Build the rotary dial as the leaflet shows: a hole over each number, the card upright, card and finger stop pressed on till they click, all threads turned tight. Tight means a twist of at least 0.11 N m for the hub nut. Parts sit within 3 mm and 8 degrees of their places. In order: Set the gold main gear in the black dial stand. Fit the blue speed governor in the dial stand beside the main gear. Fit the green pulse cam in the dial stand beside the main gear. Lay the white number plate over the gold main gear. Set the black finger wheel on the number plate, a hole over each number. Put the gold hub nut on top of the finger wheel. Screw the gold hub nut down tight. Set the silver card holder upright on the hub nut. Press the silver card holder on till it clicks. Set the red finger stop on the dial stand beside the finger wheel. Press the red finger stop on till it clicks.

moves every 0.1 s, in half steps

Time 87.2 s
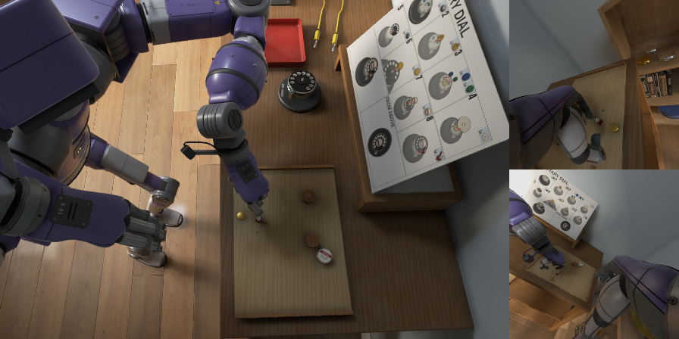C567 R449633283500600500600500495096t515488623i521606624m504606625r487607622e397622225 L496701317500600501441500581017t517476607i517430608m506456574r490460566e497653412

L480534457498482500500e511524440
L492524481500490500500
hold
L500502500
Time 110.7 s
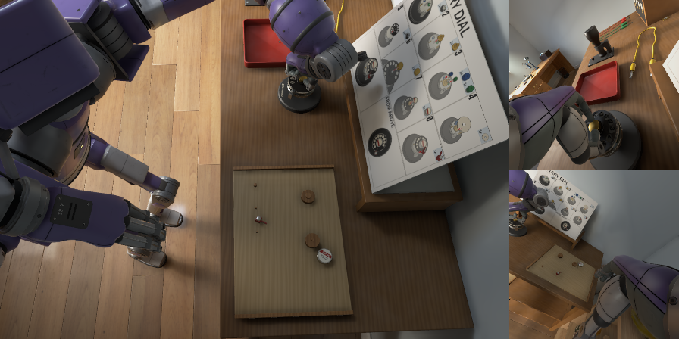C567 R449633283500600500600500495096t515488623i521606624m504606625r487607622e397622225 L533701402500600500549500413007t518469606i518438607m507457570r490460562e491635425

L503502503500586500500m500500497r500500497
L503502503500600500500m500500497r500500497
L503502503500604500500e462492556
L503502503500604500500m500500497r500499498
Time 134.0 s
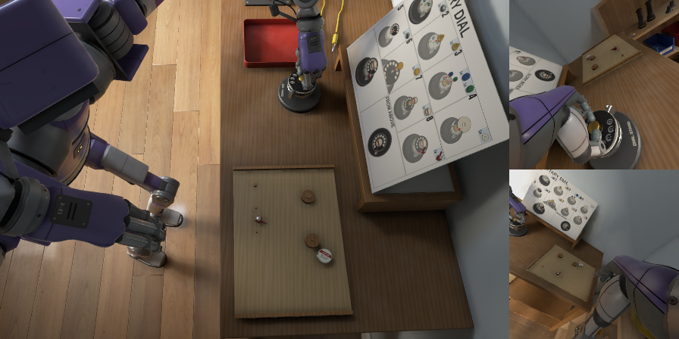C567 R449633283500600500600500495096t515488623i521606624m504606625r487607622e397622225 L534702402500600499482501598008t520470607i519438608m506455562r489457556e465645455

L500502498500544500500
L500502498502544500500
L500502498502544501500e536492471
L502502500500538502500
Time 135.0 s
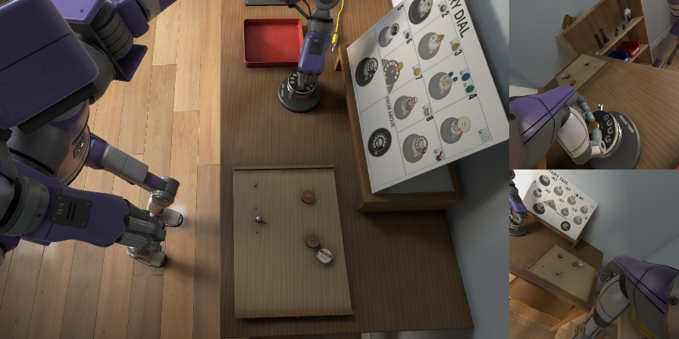C567 R449633283500600500600500495096t515488623i521606624m504606625r487607622e397622225 L534702402500600500520500598007t520469607i519439608m506455562r489457556e474643448

Lt500502500
Lt500503500i501498500
Lt499503500i500497500
L500500500t498505500i499494500m500501503r500501502
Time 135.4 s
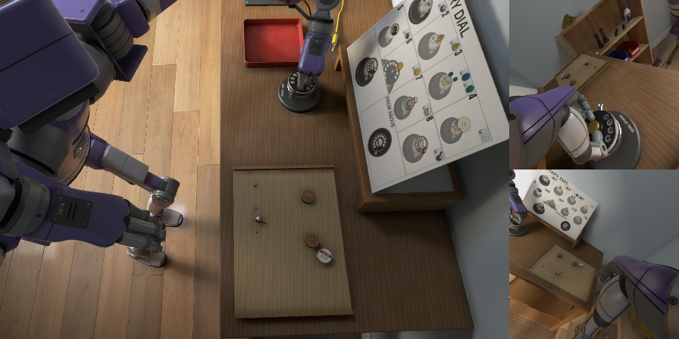C567 R449633283500600500600500495096t515488623i521606624m504606625r487607622e397622225 L534702402500600500520500598012t520473607i519436608m506455562r489457556e474643448

Lt498502500i499496500m500501506r501502506
Lt498500500i499498500r501503507
Lm500500506r501502506
L500494500m500500506r500500504
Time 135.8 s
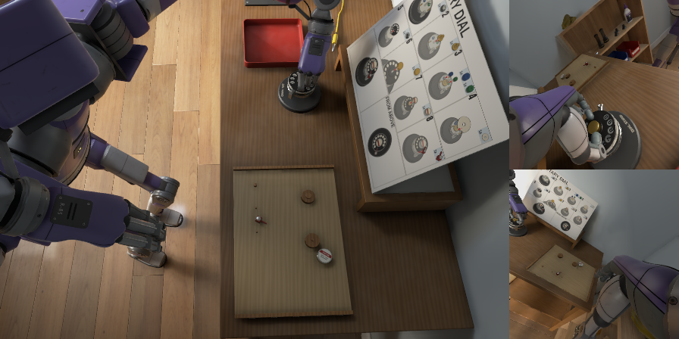C567 R449633283500600500600500495096t515488623i521606624m504606625r487607622e397622225 L534702402500600500520500598014t518474607i518432608m506456570r490460563e474643448

L500478500t499500500i499500500r500500503
L500462500m500500503
L500450500
L500454500m500500501
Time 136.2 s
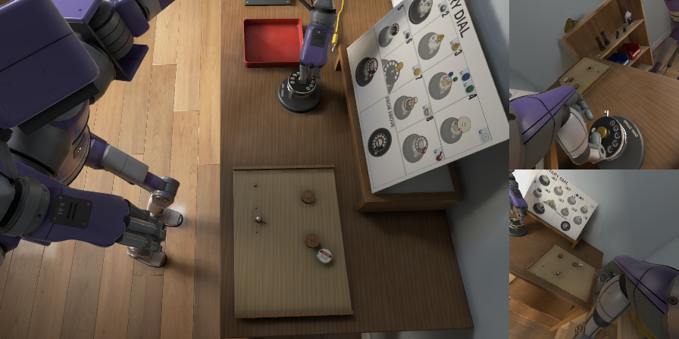C567 R449633283500600500600500495096t515488623i521606624m504606625r487607622e397622225 L534695402500600500520500598014t517474607i517432608m506456574r490460566e474642448

L500474500
L500494500
hold
hold
L500522500t500499500i500501500e501498496
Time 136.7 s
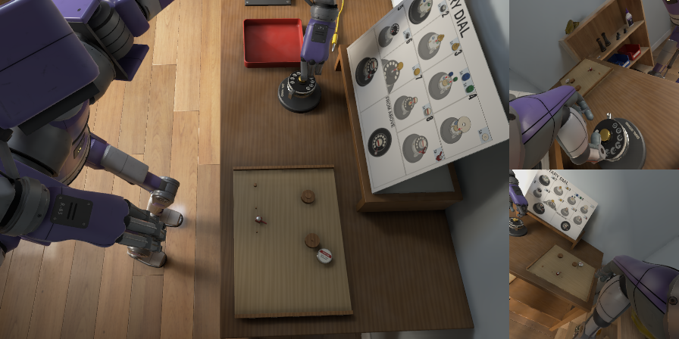C567 R449633283500600500600500495096t515488623i521606624m504606625r487607622e397622225 L534692401500600500520500598014t517474607i517432608m506456574r490460566e474641448

L500544500
L500550500
L500544500
L500524500
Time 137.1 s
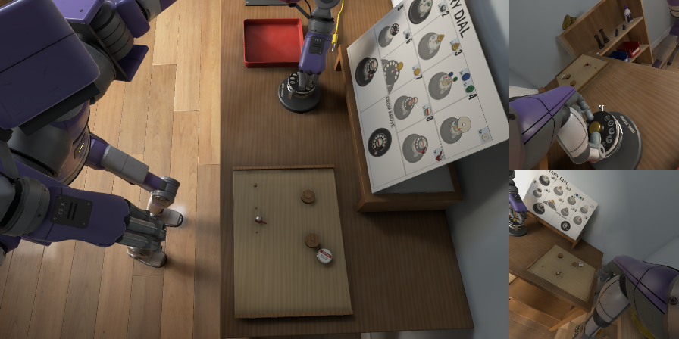C567 R449633283500600500600500495096t515488623i521606624m504606625r487607622e397622225 L534701402500600500520500598013t517473607i517433608m506456574r490460566e474643448

L500508500
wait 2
Lt500498500i500503500
Lt500496500i501506500
Lt500496500
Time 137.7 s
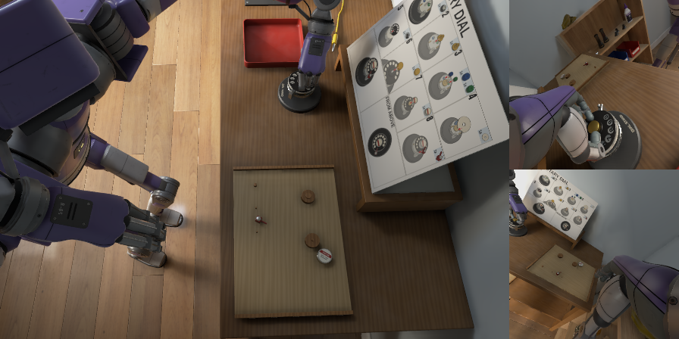C567 R449633283500600500600500495096t515488623i521606624m504606625r487607622e397622225 L534702402500600500520500598012t517472607i517434608m506456574r490460566e475643448

Lt500499500i501506500
Lt500501499i500501499
Lt501497498i501505497m500500499r500500499
Lt501491496i501508495m500500497r500500497
Lt501488495i502511494
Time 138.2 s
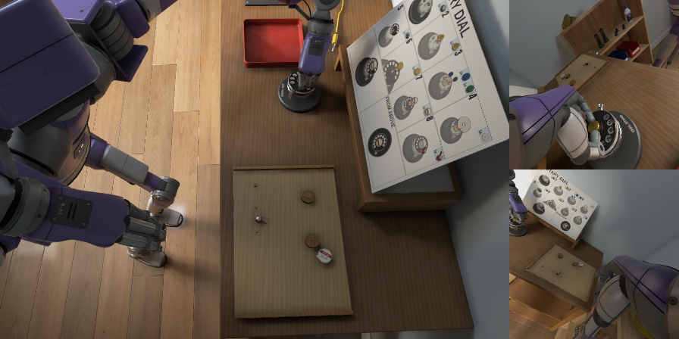C567 R449633283500600500600500495096t515488623i521606624m504606625r487607622e397622225 L534702402500600500520500598008t518470606i518439608m506456573r490460565e475643448

Lm500500497r500500497
L500500500t501488495i502512494m500500497r500500497
L502498500m500500497
Lm500500497r500500497
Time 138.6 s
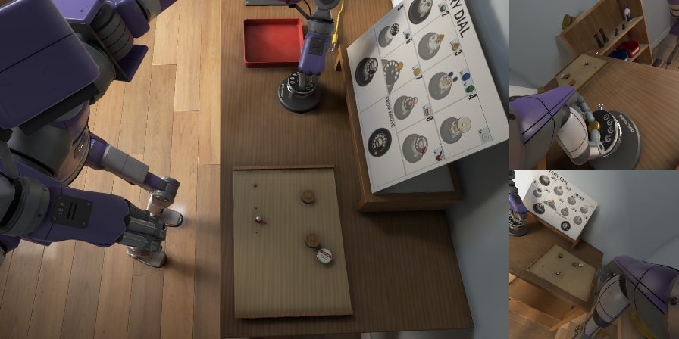C567 R449633283500600500600500495096t515488623i521606624m504606625r487607622e397622225 L534702402500600500520500598007t518470607i518439608m506456569r490460561e475643448

hold
Lm500500497r500499497
hold
L502500500500504500500
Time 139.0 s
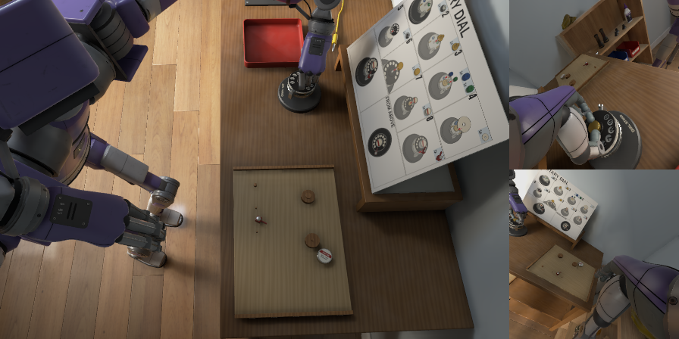C567 R449633283500600500600500495096t515488623i521606624m504606625r487607622e397622225 L534702402500600500520500598007t518470607i518439608m506456566r490459558e475643448

L502500500500520500500m500499497r500499499
L500500498500536500500
L500500498500544500500
L500500498500542500500r499499499
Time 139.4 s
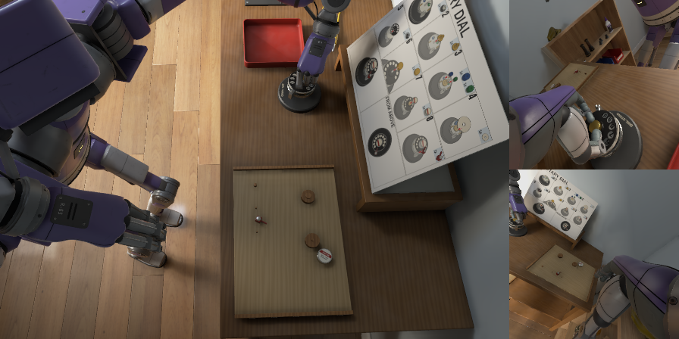C567 R449633283500600500600500495096t515488623i521606624m504606625r487607622e397622225 L534702401500600500542500591008t520470607i518438609m506455563r490458557e479643443

L498502500500528502500
L498502500
hold
hold
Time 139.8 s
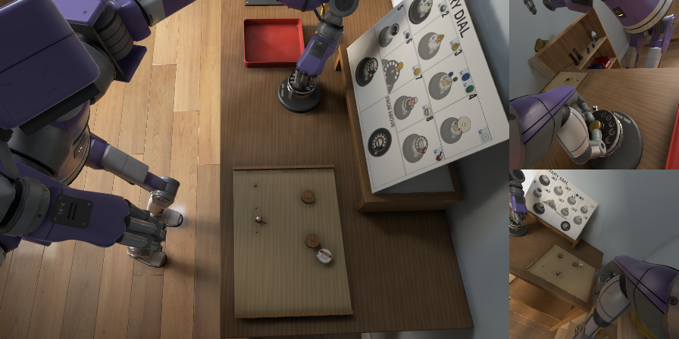C567 R449633283500600500600500495096t515488623i521606624m504606625r487607622e397622225 L534702401500600500553500585008t520470607i518438609m506455563r489457556e482644440

Lt498494497i501507497
Lt501500500i500501500
Lt500501500i500499500
Lt500502500i500498500
Lt500503500i500498499
Lt500504501i500497500
Lt498505501i499495499m500501504r500501504
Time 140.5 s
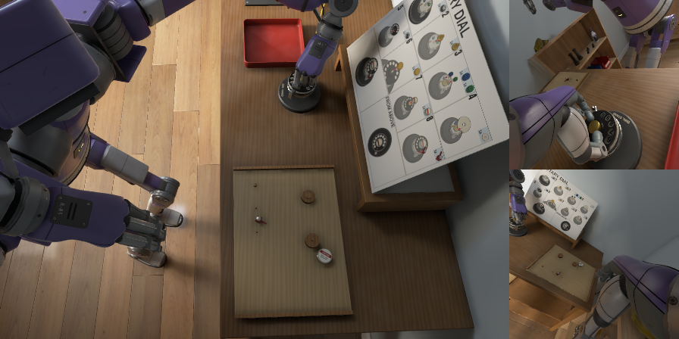C567 R449633283500600500600500495096t515488623i521606624m504606625r487607622e397622225 L534702401499600500553500585013t520474607i518435609m506455563r489457556e482644440

Lt498502499m500502507r501502506
Lt498500499i500498499m500502508r501503507
Lt499498499m500500506r500501506
L500490500m500499505r500500504e498488500
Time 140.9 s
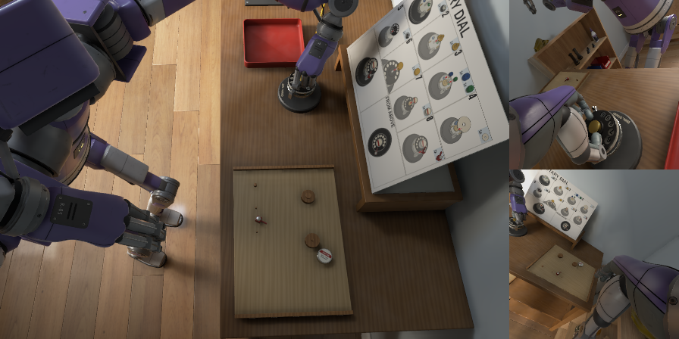C567 R449633283500600500600500495096t515488623i521606624m504606625r487607622e397622225 L534702401500600500553500585015t518475607i517432608m506457571r490460563e482644440

L500472500t499499500
L500458500
L500450500r500500501
L500460500
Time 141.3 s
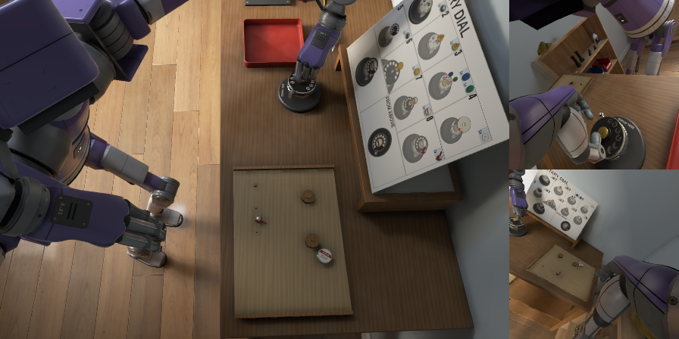C567 R449633283500600500600500495096t515488623i521606624m504606625r487607622e397622225 L534692401500600500553500585014t517474607i517432608m506456574r490460566e481640440

L500480500
hold
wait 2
Lt501502504i499497506m500500504
Lt501512513i500485515m499495523
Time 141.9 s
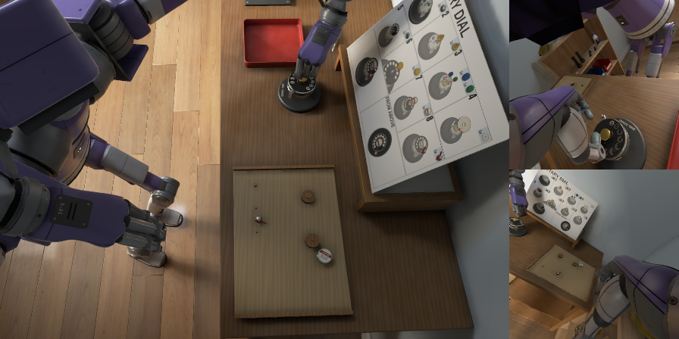C567 R449633283500600500600500495096t515488623i521606624m504606625r487607622e397622225 L534691401500600500553500585015t517474607i517431609m506456575r490460566e481639440

Lt500526517i501471517m498472544
Lt498533512i506469510m498449544
Lt499526504i505479501m500448527
Lt498513499i505491498m503461508
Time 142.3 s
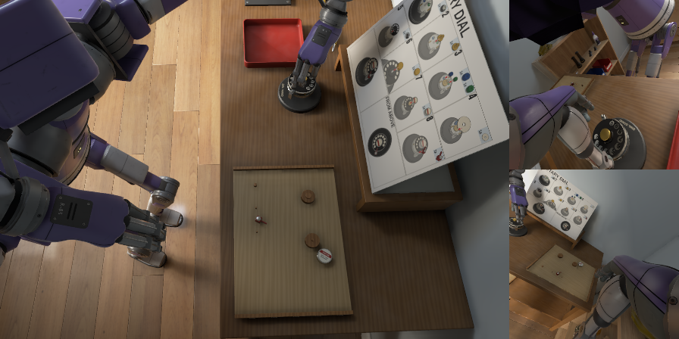C567 R449633283500600500600500495096t515488623i521606624m504606625r487607622e397622225 L534691401500600500553500585087t516506624i521397625m504412625r490460566e481639440

Lt499506499
Lm501492500
Li501496499
hold
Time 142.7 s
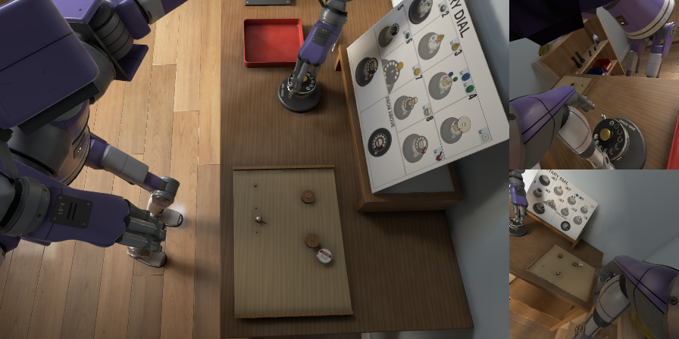C567 R449633283500600500600500495096t515488623i521606624m504606625r487607622e397622225 L534691401500600500553500585096t515512623i523398626m506394625r490460566e481639440

L499500496500498500500t500493501i501500500m500503500
L501502479500490500500t500488501i500508500m500509500
L504502456500478498500t500488501i500512500m500512500
L503502425500466500500t499487500m500512500e496494501
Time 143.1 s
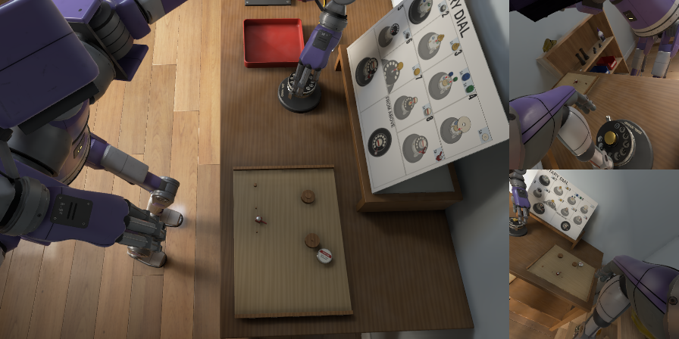C567 R449633283500600500600500495096t515488623i521606624m504606625r487607622e397622225 L535691396500600500545500589083t516502624i523405626m506402625r490460566e481640441

L504504403500454500500t499487500i500509499m500512500e501490498
L507504388500446500500t500487500i500512500m500512500e504490493
L507504381500442498500t500493500i500513500m500512500e511488485
L507506379500442498500t500495500i500506500m500506500e515480476
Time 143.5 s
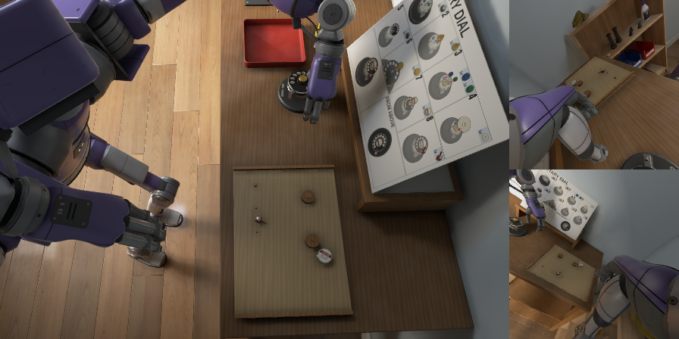C567 R449633283500600500600500495096t515488623i521606624m504606625r487607622e397622225 L536692373500600501508499600055t515488624i523418625m506417625r490460566e482637439

L508506375498440499500t500497500i500505500m500505500e522470462
L508504375498440499500t500497500m500503500e529464446
L507504377498442499500i500502500e529450430
L507504377498442499500t500492499i500504500m500505499r500500498e529434405
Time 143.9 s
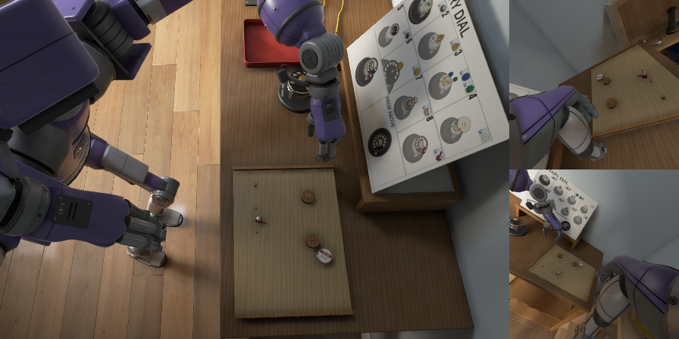C567 R449633283500600500600500495096t515488623i521606624m504606625r487607622e397622225 L538694346499600501464499593047t515485624i523423625m506422625r490460566e488629427

L507504379500444498500t500499500i500501500m500501500r500501500e522422382
L506504384500446498500i500499500r500500501e517436371
L507506388500446498500i500498500r500500501e517474377
L508504385500444498500e521514384
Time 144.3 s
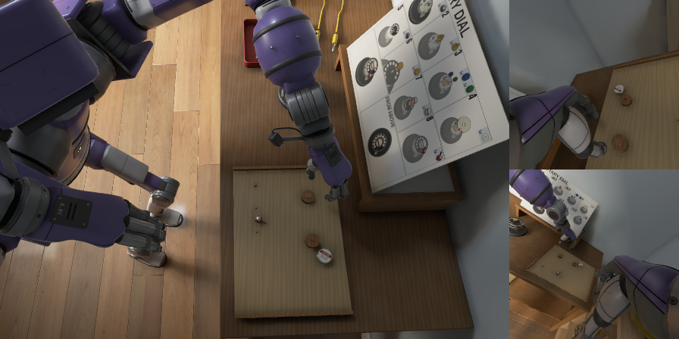C567 R449633283500600500600500495096t515488623i521606624m504606625r487607622e397622225 L539695321499600500430499571045t515483624i523423625m506423625r490460566e493617401

L511506378500442498500e520540381
L510506376500440498500e509546369
L509508381501442498500e493550356
L505518406501456498500
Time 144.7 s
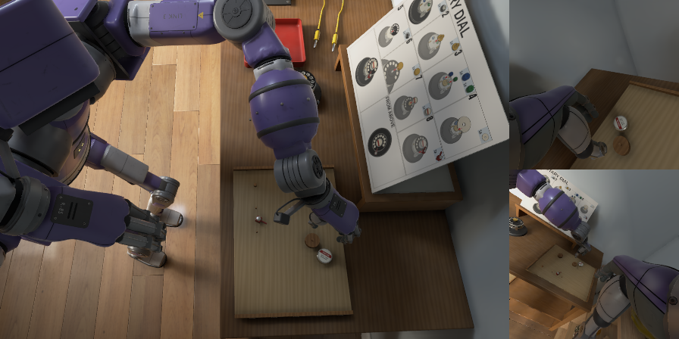C567 R449633283500600500600500495096t515488623i521606624m504606625r487607622e397622225 L541696295499600500406499534045t515483624i523423625m506423625r490460566e495627372

L502532446499474496500
L502528473500486498500
L502512491500494498500
hold
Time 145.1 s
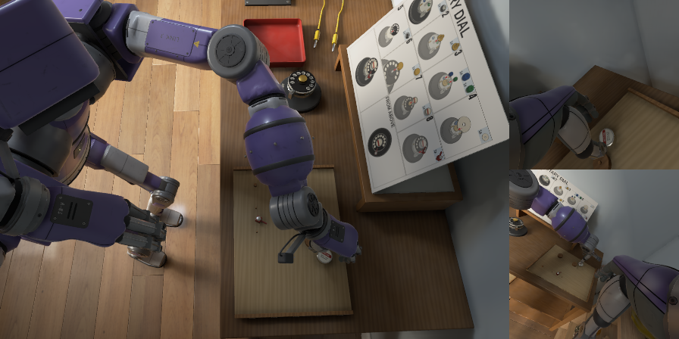C567 R449633283500600500600500495096t515488623i521606624m504606625r487607622e397622225 L541701287500600500402500522045t515483624i523423625m506423625r490460566e493632361

hold
L500518502
Re500500500 L500538502e507534503
L500546500
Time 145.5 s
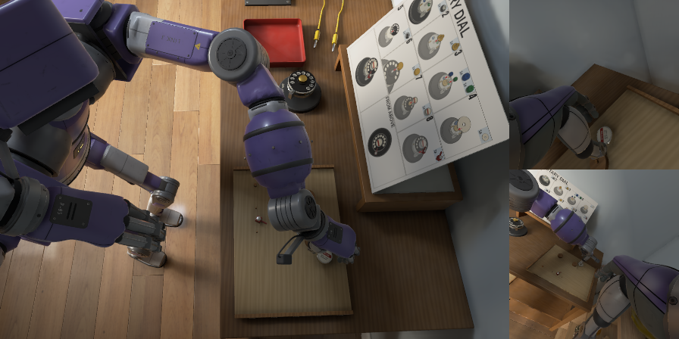C567 R449633283500600500600500495096t515488623i521606624m504606625r487607622e397622225 L541705287500600500402500522045t515483624i523423625m506423625r490460566e493635362

L502540500
L500530500
L500520500
L500512500
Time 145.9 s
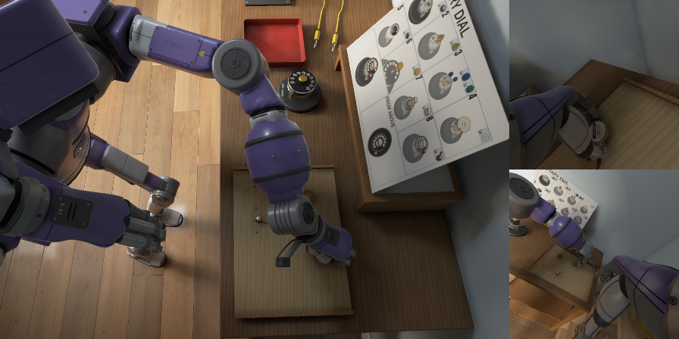C567 R449633283500600500600500495096t515488623i521606624m504606625r487607622e397622225 L541711287500600500402500522045t515483624i523423625m506423625r490460566e494640361

hold
hold
hold
Lt500495500i500504500m500505500
hold
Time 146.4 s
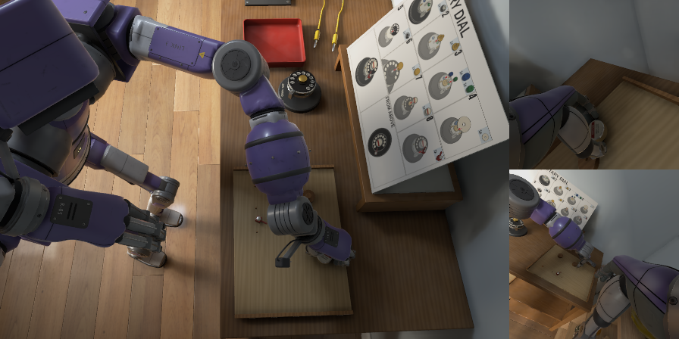C567 R449633283500600500600500495096t515488623i521606624m504606625r487607622e397622225 L541713287500600500402500522041t515482624i523425625m506425625r490460566e494641361

Lt500495500i500504500m500505500
Lt500496500i500504500m500505500
Lt500496500i500504500m500505500
Lt500496500i500504500m500505500
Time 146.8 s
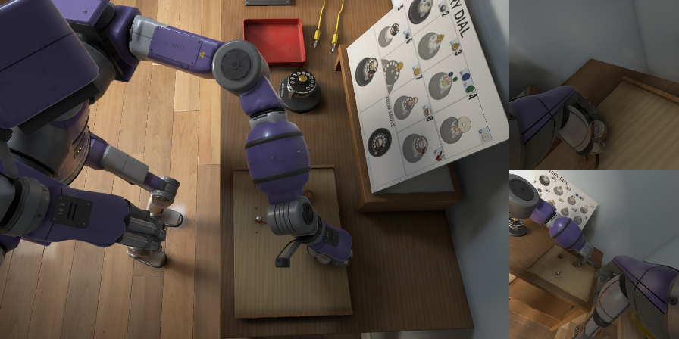C567 R449633283500600500600500495096t515488623i521606624m504606625r487607622e397622225 L541713287500600500402500522032t515477624i523429625m506431625r490460566e494641361

Lt500496500i500504500m500505500
Lt500501500i500504500m500500499
Lt500498499i501500500m500501499
Lt501491498i500502499m500504498r500500499
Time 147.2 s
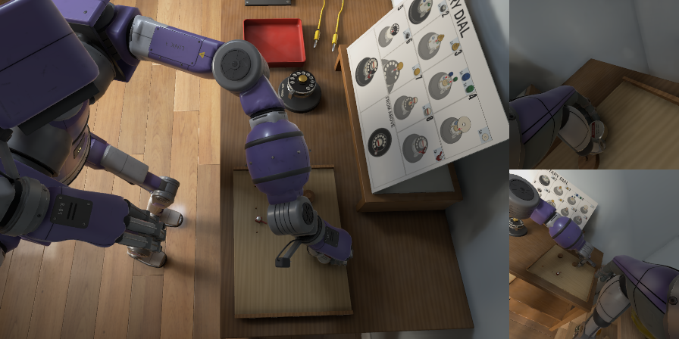C567 R449633283500600500600500495096t515488623i521606624m504606625r487607622e397622225 L541712287500600500402500522031t515478625i524432625m506432625r490460566e494641361

Lt501484496i499504499m500507498r500500497
Lt501487497
Li499505499r500500497
Lt500489498r500500497
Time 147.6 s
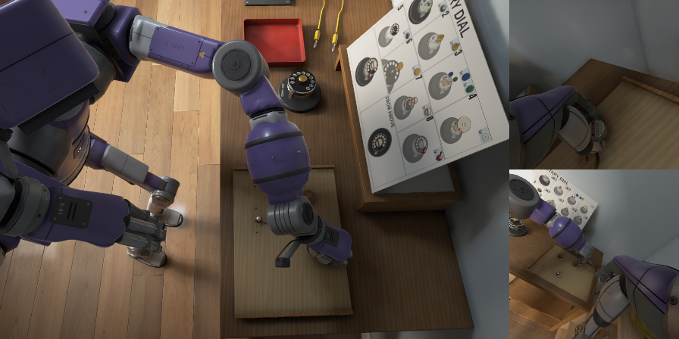C567 R449633283500600500600500495096t515488623i521606624m504606625r487607622e397622225 L541713287500600500402500522028t516475624i523431625m506432625r490460563e494641361

L500490500
L500472500r500500497
L499444504500498500500
Re500500500 L499418513500494502500r500499497e497448515
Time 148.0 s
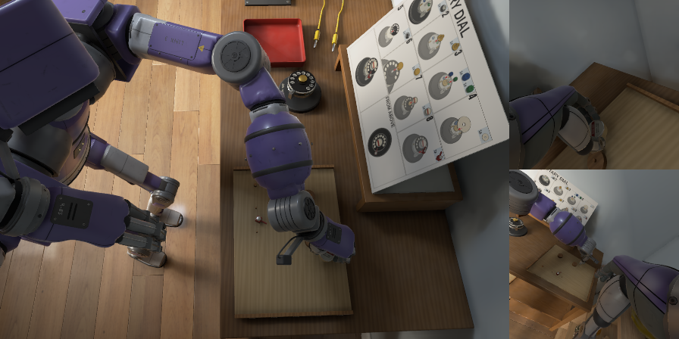C567 R449633283500600500600500495096t515488623i521606624m504606625r487607622e397622225 L541706287500600500402500521028t515475624i523431625m506433625r490460560e494637362

L499420539500482502500
L494444581500460500500t500488497m500507498r500499498
L493472610500444500500t500487497i499506499r500499498
L493486623502438500500t500485496i499507498m500508497e504464561
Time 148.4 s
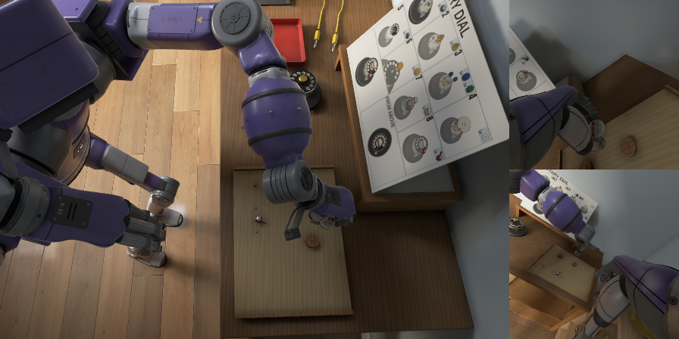C567 R449633283500600500600500495096t515488623i521606624m504606625r487607622e397622225 L540693306500600499401500489027t515475624i523431625m506433625r490458557e495626373

L492494625502436501500t501484496i499508498m500509497r500499499e501470559
L492496625500436502500r500499499e501478559
L492498625500436502500e500484562
L492496625502436501500e500492562
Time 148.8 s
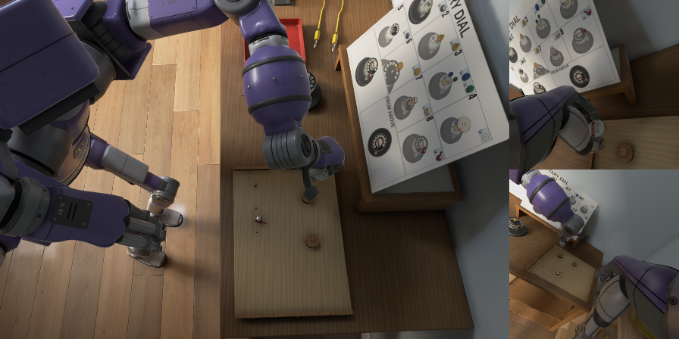C567 R449633283500600500600500495096t515488623i521606624m504606625r487607622e397622225 L538692333500600499417500444027t515475624i523432625m506433625r490457555e495620386

L492496627502436501500e497492566
L492496627502436501500e494494565
L492496627502434501500e493498565
L492498625502436501500e491502566
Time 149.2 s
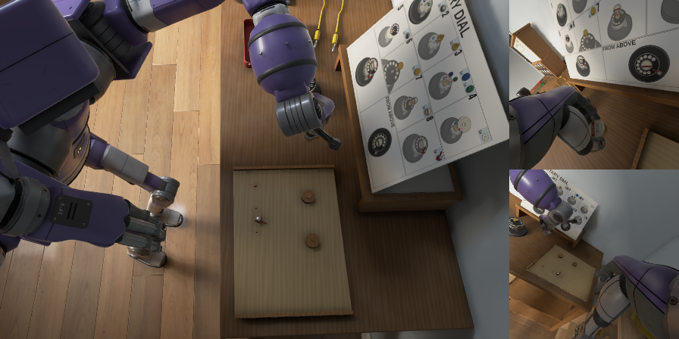C567 R449633283500600500600500495096t515488623i521606624m504606625r487607622e397622225 L536690357500600499447499415027t515475624i523432625m506433625r490457555e494619401

L491496629502436500500e486504573
L492496627502436500500e484508572
L491498623500436502500e482510566
L491498623500438502500e478512567
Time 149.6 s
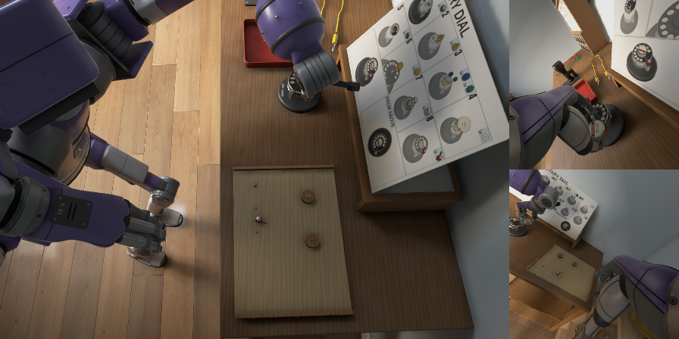C567 R449633283500600500600500495096t515488623i521606624m504606625r487607622e397622225 L534689388500600499499499400027t515475624i523432625m506433625r490457555e490621417

L494504600502450500500e483514551
L496516571502464500500
L497520540502478501500
L497512515
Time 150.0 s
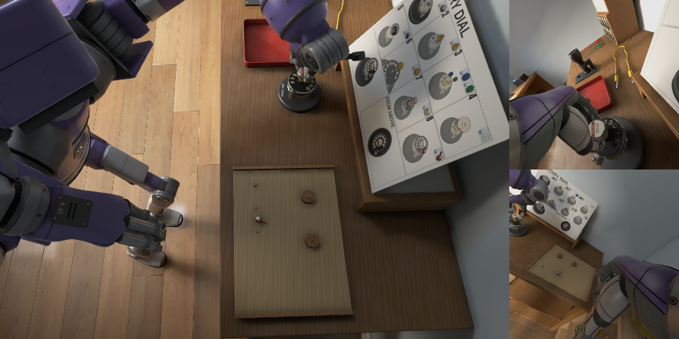C567 R449633283500600500600500495096t515488623i521606624m504606625r487607622e397622225 L533692402500600500523500403027t515475624i523432625m506433625r490457555e487624426

hold
hold
L503512495513502503500
L504526491524504505500
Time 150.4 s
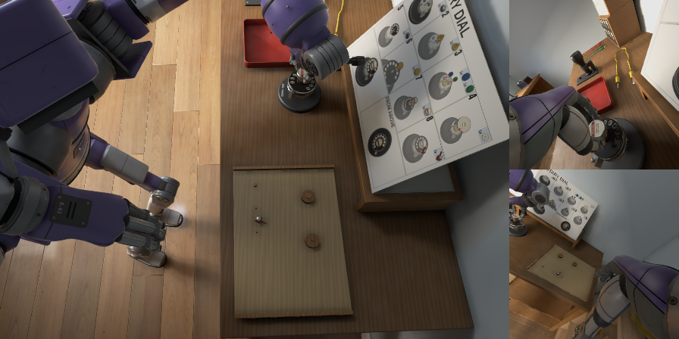C567 R449633284500600500600500495096t515488623i521606624m504606625r487607622e397622225 L533693402499600504522504403027t515475624i523432625m506433625r490457555e488624424

L504526491519502504500
L501516498511500502500
L500508500
L500506500
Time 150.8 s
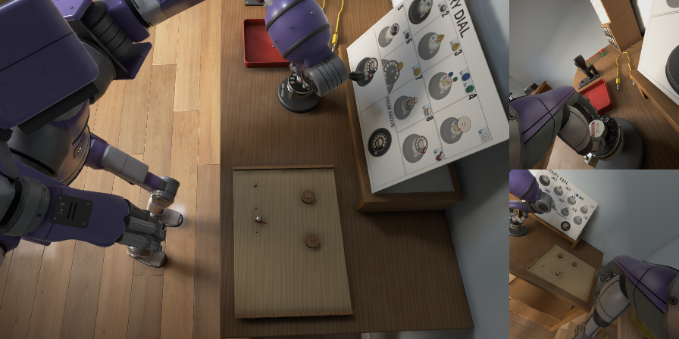C567 R449633283500600500600500495096t515488623i521606624m504606625r487607622e397622225 L534697401497599514521514403027t515475624i523432625m506433625r490457555e492626418

L500504502
hold
L499500504498500499500
L497500507494500499500
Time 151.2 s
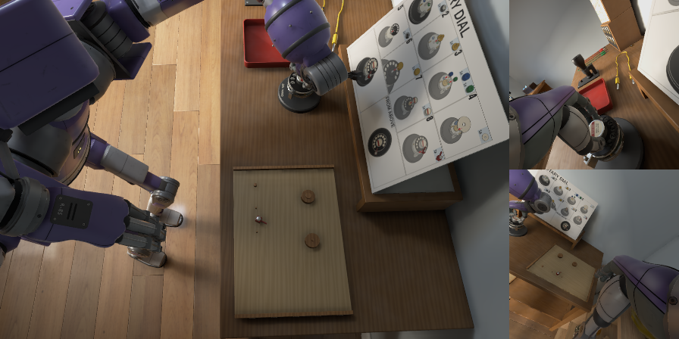C567 R449633283500600500600500495096t515488623i521606624m504606625r487607622e397622225 L534698402498599513521514403027t515475624i523432625m506433625r490457555e491626419

L497500507487500499500
L497502507483500496500
L499502504485500495500
L500502502489500498500
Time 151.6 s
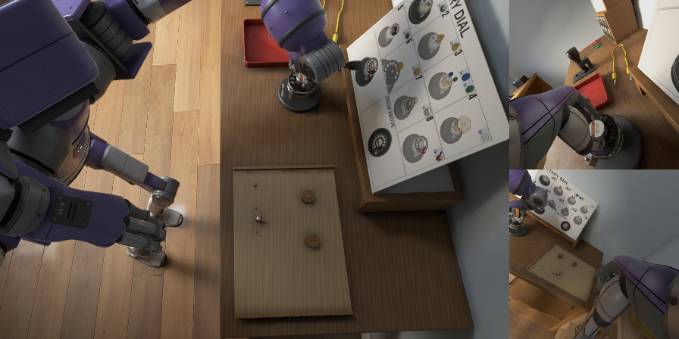C567 R449633283500600500600500495096t515488623i521606624m504606625r487607622e397622225 L533698402500600502521502402027t515475624i523432625m506433625r490457555e489627425

hold
L500502500
hold
hold
L500494500
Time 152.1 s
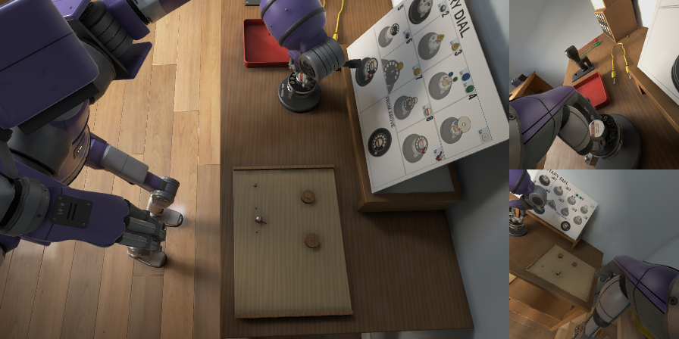C567 R449633283500600500600500495096t515488623i521606624m504606625r487607622e397622225 L533698402500600501521501402027t516475624i523432625m506433625r490457555e488627426

L500484500
L500478500e494486501
L500478500e494482499
L500484500e496490501
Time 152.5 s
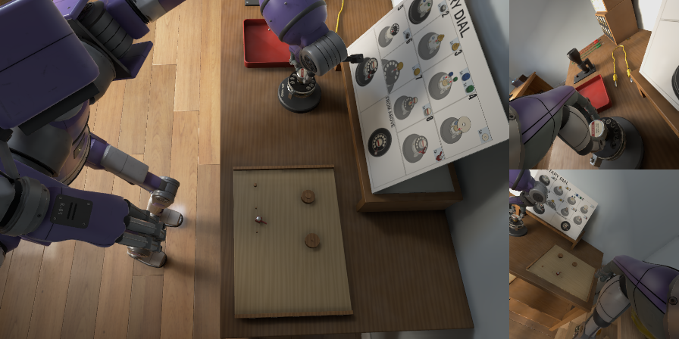C567 R449633283500600500600500495096t515488623i521606624m504606625r487607622e397622225 L533694402500600500521500402027t516475624i523432625m506433625r490457555e487624426

hold
hold
hold
L499510504487500497500
L498520509474502494500
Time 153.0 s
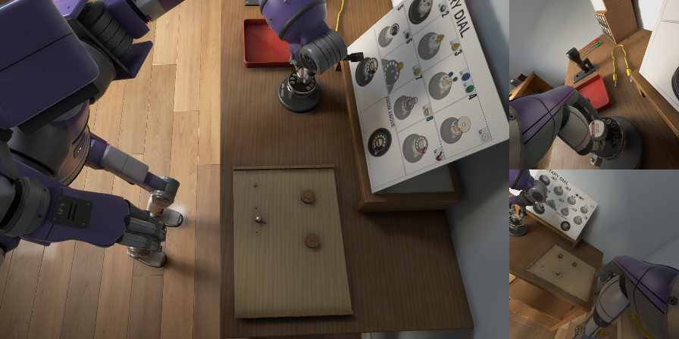C567 R449633283500600500600500495096t515488623i521606624m504606625r487607622e397622225 L533694402501600497521496402027t516475624i523432625m506433625r490457555e486625428

L498520509478502495500e481526543
L499514504e493524522
L500510500498500500500
L500506500
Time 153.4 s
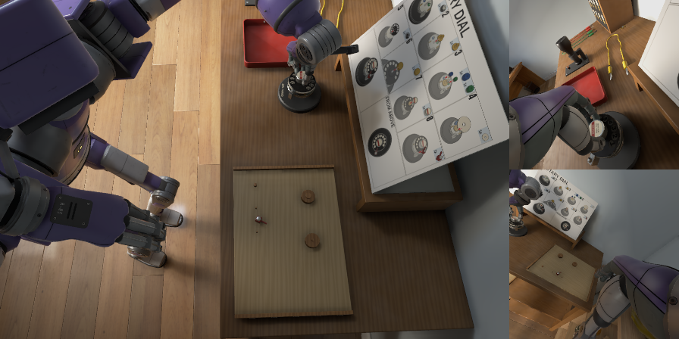C567 R449633283500600500600500495096t515488623i521606624m504606625r487607622e397622225 L533698403503599487520486403027t516475624i523433625m506434625r490457555e484629434

L500504500
hold
L501502498
L501502496504500501500t500483496i499505499m500508497
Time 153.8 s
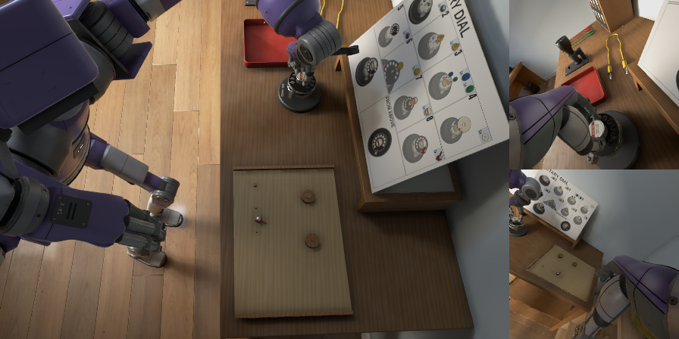C567 R449633283500600500600500495096t515488623i521606624m504606625r487607622e397622225 L533698403503599487520487403027t515475624i523433625m506434625r490457555e484629433

L501504494513500503500
L501504494517500504500
L501504496515500503500
L501506498511500502500
